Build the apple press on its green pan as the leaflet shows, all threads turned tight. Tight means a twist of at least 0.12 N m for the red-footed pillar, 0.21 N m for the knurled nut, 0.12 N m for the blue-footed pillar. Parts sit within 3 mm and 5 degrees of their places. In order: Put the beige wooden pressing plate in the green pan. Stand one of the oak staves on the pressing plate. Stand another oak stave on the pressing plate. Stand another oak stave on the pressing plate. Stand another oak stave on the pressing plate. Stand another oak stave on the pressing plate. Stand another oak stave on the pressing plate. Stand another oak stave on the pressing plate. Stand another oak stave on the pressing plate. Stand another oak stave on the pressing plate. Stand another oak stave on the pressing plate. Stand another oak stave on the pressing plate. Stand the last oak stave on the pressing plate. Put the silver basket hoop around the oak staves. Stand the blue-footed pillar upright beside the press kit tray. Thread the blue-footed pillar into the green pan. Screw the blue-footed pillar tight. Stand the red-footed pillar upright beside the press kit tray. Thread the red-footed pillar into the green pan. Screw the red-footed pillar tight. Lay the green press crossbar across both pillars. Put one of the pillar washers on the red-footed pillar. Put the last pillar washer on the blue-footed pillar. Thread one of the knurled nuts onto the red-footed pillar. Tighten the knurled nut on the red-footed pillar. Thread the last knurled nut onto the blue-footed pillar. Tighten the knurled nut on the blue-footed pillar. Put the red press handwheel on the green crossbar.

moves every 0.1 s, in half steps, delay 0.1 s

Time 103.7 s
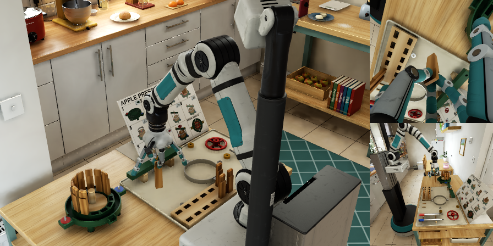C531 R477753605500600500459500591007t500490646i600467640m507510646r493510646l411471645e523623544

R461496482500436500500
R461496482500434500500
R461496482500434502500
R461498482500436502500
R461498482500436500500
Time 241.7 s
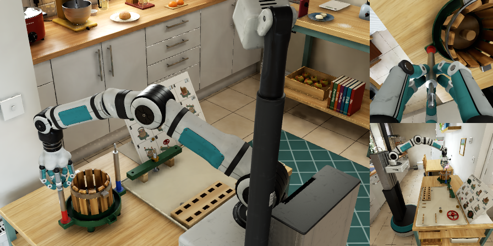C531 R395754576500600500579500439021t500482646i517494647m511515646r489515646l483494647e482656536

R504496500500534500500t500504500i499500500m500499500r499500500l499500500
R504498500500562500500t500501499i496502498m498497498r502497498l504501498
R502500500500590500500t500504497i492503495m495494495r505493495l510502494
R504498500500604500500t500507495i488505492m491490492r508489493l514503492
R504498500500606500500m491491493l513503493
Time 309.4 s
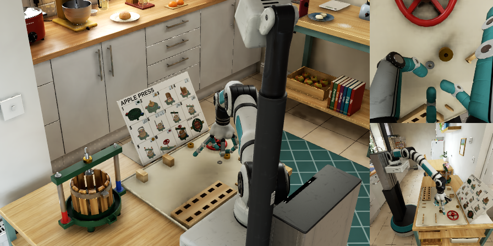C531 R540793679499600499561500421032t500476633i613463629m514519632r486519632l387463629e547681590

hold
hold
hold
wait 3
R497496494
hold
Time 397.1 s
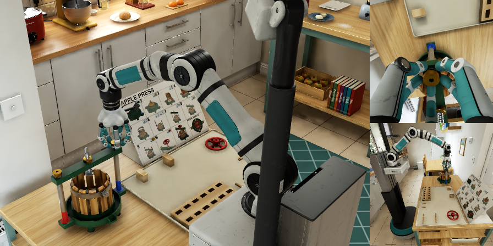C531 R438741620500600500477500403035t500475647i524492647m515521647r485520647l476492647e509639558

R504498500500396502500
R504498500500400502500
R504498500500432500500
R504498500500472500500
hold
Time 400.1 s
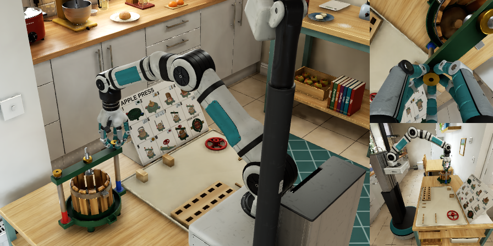C531 R437741620500600500452500588023t500481647i519495646m512515647r489516647l480494647e509639558

R506498501500608500500
R506498501500606500500
R506498501500606500500
R506498501500608500500
R506498501500608500500
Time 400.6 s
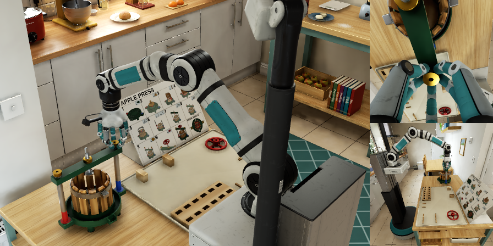C531 R437741620500600500547500588023t500480647i519494646m512515647r489516647l480494647e509639558

R506498501500608500500m488491493r506487493l515502493
R506498501500608500500
R506498501502606500500
R506498501502606500500
R504498498500608500500
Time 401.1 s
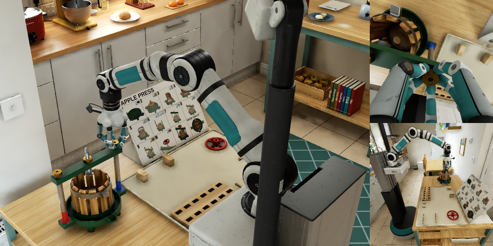C531 R438741620500600500600500507023t500480647i518494646m511515647r488515647l480493648e509639558

R504498500500588500500
R504498500500544500500i489502495m490491493r508489493l515504492
R504498500500512500500
hold
hold
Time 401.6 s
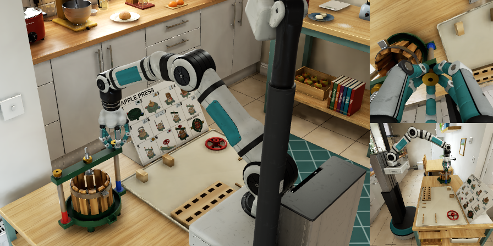C531 R438741620500600500586500450023t500480647i518494646m510515647r488515647l479493648e509639558

R504498500500498500500t500506497i494501497m495495496r505494496l509502496
R504498500500494500500t500501500i499500500m500499500r500499500l501500500
R504498500500488500500t500499500i501500500m500501500r500501500l499500500
R504498500500476500500m500501500
R504498498500444500500t500499499i501499499m501501499r500501499l500500499
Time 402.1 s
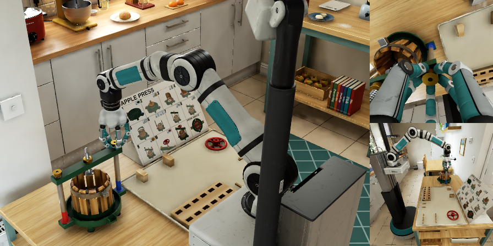C531 R438741620500600500590500456026t500478648i519495647m511516647r486517648l478492648e509639558

R502498498500414500500m501501500l499500500
R502498500500400500500t500496500i504498500m503503500r498503500l496499500
R504498500500396500500t500496499i505498500m504504500r498504500l497499499
R504496500500396500500i503499501
R504496498500396502500t500500499l500500499
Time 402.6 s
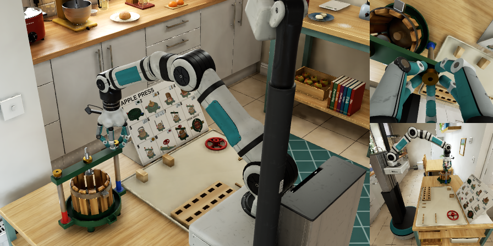C531 R438741620500600500593500536034t500474647i524493646m514519647r485520647l475492647e509639558

R502498498500396502500t500501500
R504498500500396500500
R504500500500396500500r501500500
R502498500500396500500
R502498500500398500500
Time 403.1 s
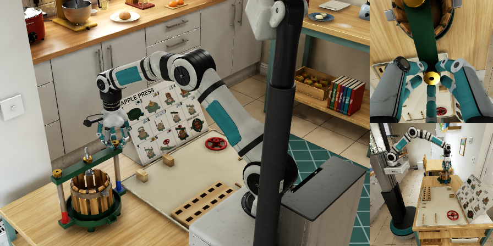C531 R438741620500600500523500597036t500474646i524493647m515521647r485521647l475492647e509639558

R504498500500398500500
R504498500500396500500
R504498500500396500500
R502498500500396500500
R504498498500396500500
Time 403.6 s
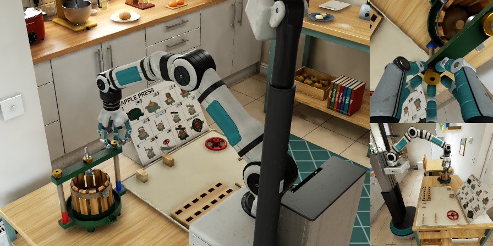C531 R438741620500600500433500574036t500474646i524493647m515521647r485521647l475492647e509639558

R504498498500396500500
R504498500500396500500
R502498500500396500500
R502498500500398500500
R504498500500398500500
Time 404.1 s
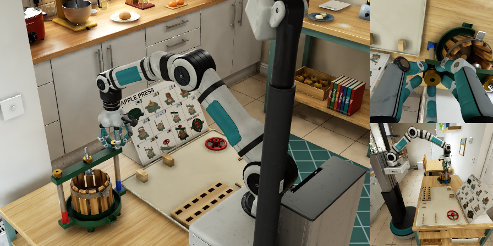C531 R438741620500600500401500486036t500474646i524493647m515521647r485521647l475492647e509639558

R504498500500396500500
R504498500500396500500
R502498498500396500500
R502498498500396500500
R504496500500396500500
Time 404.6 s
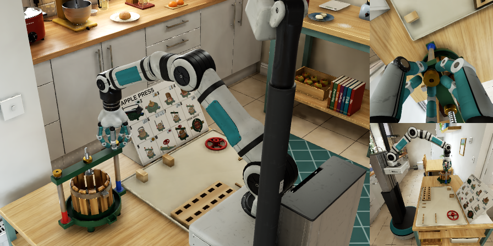C531 R438741620500600500455500411036t500474646i524493647m515521647r485521647l475492647e509639558

R504496500500396500500
R504498500500396502500
R502498500500396502500
R504498500500406500500
R504498498500444500500
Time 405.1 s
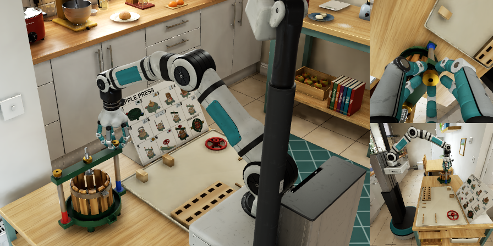C531 R438741620500600500548500412036t500474646i524493647m515521647r485521647l475492647e509639558

hold
hold
hold
R502498500500502500500t500502500i497501500m498498500r501497500l502501500
R502498500500504500500t500505500i494501500m497496500r503495500l505502500
R504498500500508500500i494502500m497496500
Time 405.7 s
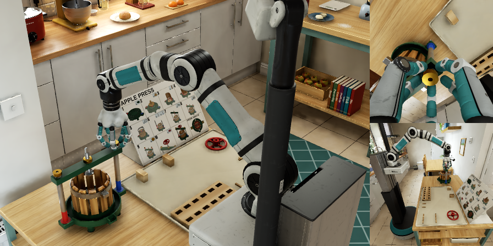C531 R438741620500600500561500421035t500475646i523493647m515520647r485520647l476492647e509639558

R504498500500512500500t500505500i494502499m497496500r504495499l505502500
R504498500500520500500t500499500i494502499m497496500r501499499l503501500
R504498500500532500500t500499500i499500499m497495500l501500499
R504498500500562500500t500504499i496502498m498497498r503495498l505501498
R504498500502592500500t500508497i491504495m495494495r506491495l510503495
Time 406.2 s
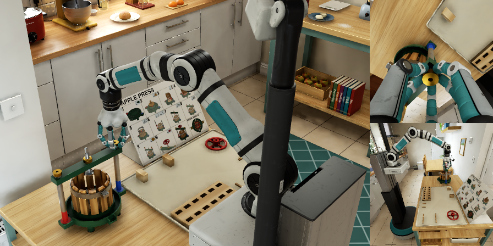C531 R438741620500600500547500412027t500478647i518493648m512515648r488518647l479494648e509639558

R502498500502604500500t500510496i487505493m492490493r509487493l515504493
R502498500500606502500i487505493m492490493
R504498500500608502500t500508496r508486493
R504498502500608500500r507486493
R504498502500606500500i487506493l514502493
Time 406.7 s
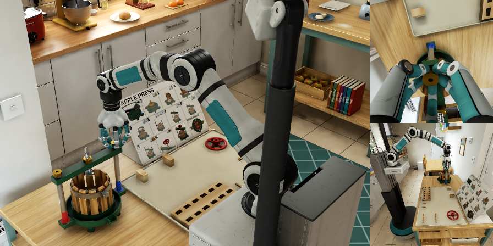C531 R438741620500600500457500410024t500481646i517493647m511515647r489518647l480495647e509639558

R504498502500606500500
R504498502500608500500
R504498502500608500500
R506498503500608500500
R506498503500608500500
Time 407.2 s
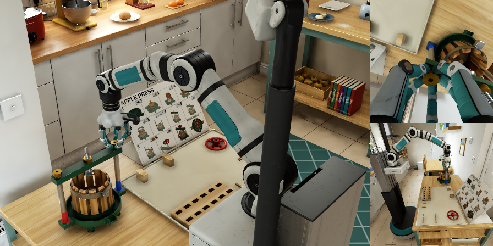C531 R437741620500600500401500487023t500481646i517494647m511515647r490518647l480495647e509639558

R506498505500606500500
R506498503500606500500
R508498503500608500500
R508498503500608500500i487507493r506485492l513503494
R508498503500608500500
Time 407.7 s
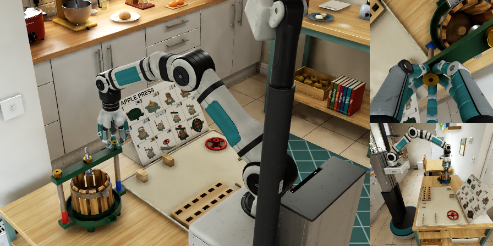C531 R437741620500600500435500576023t500480646i517493647m512515647r490518647l480495647e509639558

R508498503500608500500
R508498501500606500500
R508498501500606500500
R508498501500608500500
R508498501500608500500i487507492m492491494
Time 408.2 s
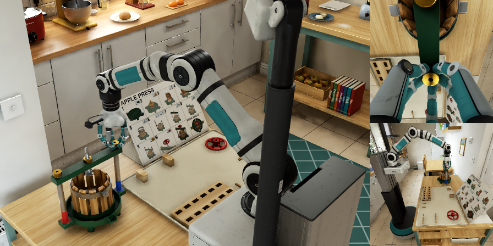C531 R437741620500600500529500596023t500480647i518493647m512515646r489517647l480495647e509639558

R508498501500608500500
R508498499500606500500
R506498499500606500500
R506498499500608500500
R506498499498608500500m493492495l513504493
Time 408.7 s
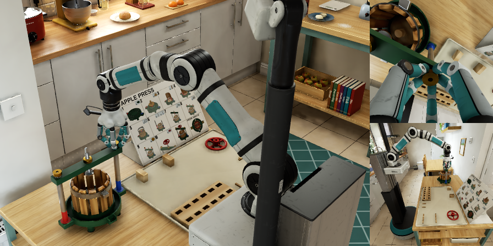C531 R437741620499600501596500527023t500480647i517493647m511515646r489517647l480494647e509639558

R506498499498606500500
R504498498500586498500
R504498498500546498500
R504498498500514500500
hold
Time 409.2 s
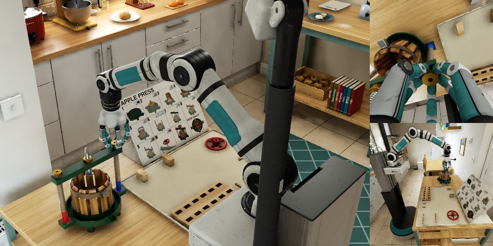C531 R438741620500600500587500450023t500480647i517493647m511515646r489517647l480494647e509639558

hold
R504498500500496500500t500505497i493504496m497496497r504492496l508502496
R504498500500494500500t500501500i499500500m500499500r500499500l501500500
R504498498500488500500t500499500i501500500m501500500r500501500l499500500
R504498498500476500500m500501500
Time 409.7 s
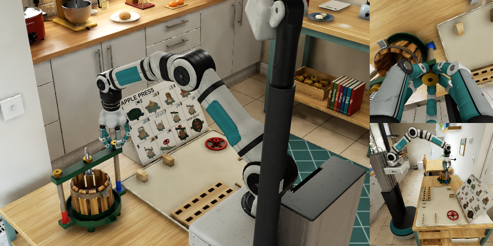C531 R438741620500600500587500451025t500479647i518493647m511515647r488517647l479494647e509639558

R502498498500444500500t500499499i501500499m501501499r500501499
R502498500500414500500r499501500l499500500
R504498500500400500500t500497500i504498500m503503500r497504500l496499500
R504498500500396500500t500496500i504498500m503504500l495499499
R504498500500396500500t500497500i504498500m502503500l497499499
